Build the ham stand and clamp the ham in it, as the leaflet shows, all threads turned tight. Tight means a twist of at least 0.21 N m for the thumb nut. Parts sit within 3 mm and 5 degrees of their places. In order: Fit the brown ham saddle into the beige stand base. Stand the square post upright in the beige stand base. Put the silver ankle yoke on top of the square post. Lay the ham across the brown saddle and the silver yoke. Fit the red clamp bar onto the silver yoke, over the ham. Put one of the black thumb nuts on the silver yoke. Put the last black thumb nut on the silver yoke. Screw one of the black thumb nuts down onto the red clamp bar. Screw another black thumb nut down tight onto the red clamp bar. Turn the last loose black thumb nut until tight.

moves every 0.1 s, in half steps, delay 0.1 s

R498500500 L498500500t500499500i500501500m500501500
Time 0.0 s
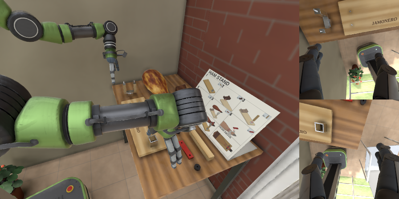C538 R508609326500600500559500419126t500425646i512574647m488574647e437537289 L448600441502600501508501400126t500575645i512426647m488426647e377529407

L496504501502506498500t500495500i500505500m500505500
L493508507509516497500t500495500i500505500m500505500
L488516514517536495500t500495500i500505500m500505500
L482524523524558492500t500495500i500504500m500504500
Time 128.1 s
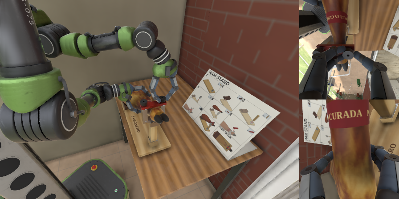C538 R492615395577562511450571451078t500457645i512550646m488555646e445552305 L511586366498598482598506517018t500518644i512482646m488483646e411538389

L490500498500382500500t500503500i500497500m500497500
L490500498500354500500i500497500
L492500499502342498500t500502499
L496498497504338499500
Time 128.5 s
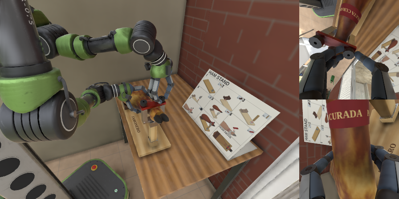C538 R491615395577562511450571451078t500457645i512550646m488555646e445552305 L510586366507598483571507570025t500522645i512479647m488480646e410538385

L496498497504336499500m500499500
L496498497504336501500
L495498495504342501500t500499502i500504500m500504500
L494496497504366501500i500505500
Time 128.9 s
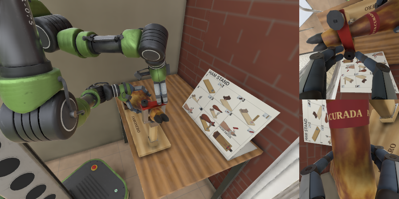C538 R491615395577562511450571451078t500457645i512550646m488555646e445552305 L511586366517598495491507599027t500523644i512479647m488479646e419530379

L494496499504398501500t500498501
L494496501504456501500t500495500
L496498501502512500500t500491497i500506498m500506498
L496500501500574500500t500483493i500513495m500514495
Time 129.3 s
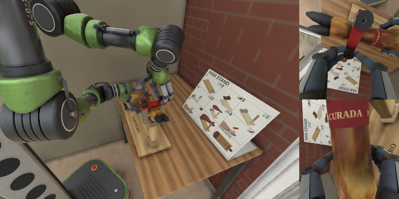C538 R492615395577562511450571451078t500457645i512550646m488555646e445552305 L511586366517598506444505583021t500521646i512483647m488482647e429517375

L498500502498618500500t500481491i500516493m500517493
L497500504498646500500t500484493i500513495m500515494
L497498506500658498500t500485494i500513495m500516494
L497498506503662496500
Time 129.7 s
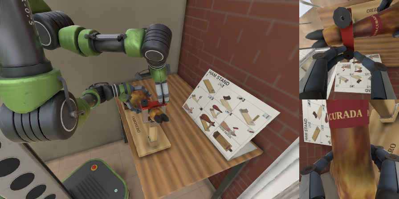C538 R491615395577562511450571451078t500457645i512550646m488555646e445552305 L511586366516598493501507600017t500518644i512484646m488483646e421527378

L499498504503662496500
L500498502503662496500t500486495
L502498502501658496500
L502498500501636496500
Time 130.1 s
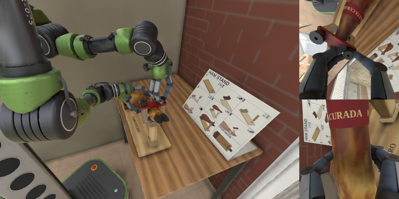C538 R491615395577562511450571451078t500457645i512550646m488555646e445552305 L511586366505598483578507562018t500518644i512485646m488483646e411537384

L502498500499606496500
L500498500499566496500
hold
Lt500486495i500512496m500515495
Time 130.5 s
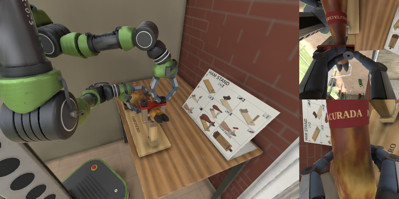C538 R492615395577562511450571451078t500457645i512550646m488555646e445552305 L511586366496598482599506511018t500519644i512485646m488483646e411538389

hold
hold
Lt500487495i500511496m500514495
L496498499500496500500t500490496i500508497m500510496
L496498499500478500500t500497499i500503499m500503499
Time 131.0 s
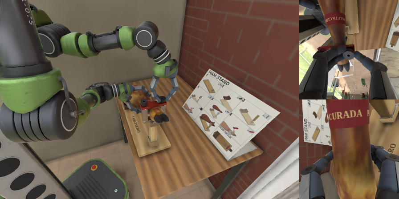C538 R491615395577562511450571451078t500457645i512550646m488555646e445552305 L511586366496598482599505508018t500519645i512485646m488483646e411538389

L494498499500454500500t500501500i500499500m500499500
L492498499502414500500t500502500i500498500m500498500
L492500499502378500500t500503500i500497500m500497500
L492500499502354500500t500503500i500495500m500496500
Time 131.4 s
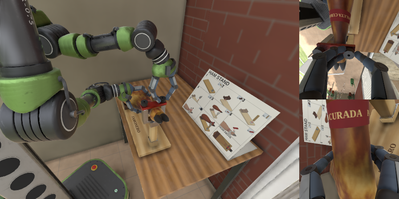C538 R491615395577562511450571451078t500457645i512550646m488555646e445552305 L511586366501598482593506536022t500521645i512483646m488481647e410538388

L494500497502342498500t500503500i500496500m500497500
L494498497502338498500
R494492497 L496498497502336498500i500497500m500498500
L496498497504336499500i500497500
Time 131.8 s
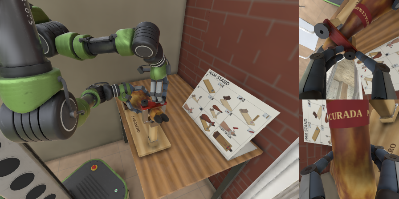C538 R491615395577562511450571451078t500457645i512550646m488555646e445552305 L510586366513598488535507593029t500525645i512479646m488478647e413535382

L497498495504340501500t500497501i500504501m500505500
R494492497500502502500 L494498497504364501500t500496501i500504501
L494496499504398501500t500496500i500505500m500506500
L494498501504456501500t500499500i500502500m500501500
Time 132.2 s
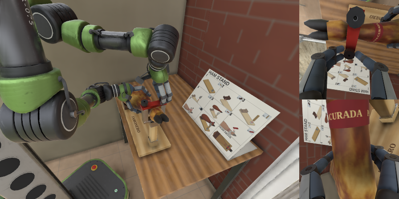C538 R491615395577562511450571451078t500457645i512550647m488555646e445552305 L511586366518598502455506589024t500522646i512481647m488481647e426522376

L494498501502514500500t500493498i500506498m500505498
L496500501500574500500t500487495i500511496m500510496
L498500502498618500500t500483493i500514495m500513495
L497498504500646500500t500486495i500512496m500512496
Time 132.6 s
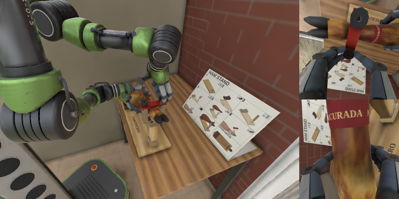C538 R491615395577563511449571451078t500457645i512550647m488555646e445552305 L511586366518598501462506592018t500518645i512484646m488483646e427520375

L497498506500658498500
L497498506502662498500i500511496
L499498504503662496500t500488495m500511496
L500498502501662496500t500489496i500510496
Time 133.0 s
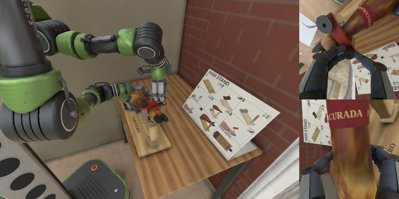C538 R491615395577563511449571451078t500457645i512550647m488555646e445552305 L511586366512598486544507589017t500518644i512484646m488484646e415533381

L502498502501658496500m500510496
L502498500501636496500
L502498500499602494500t500492497i500507497m500508497
L500498500499544496500t500497499i500503499m500503499
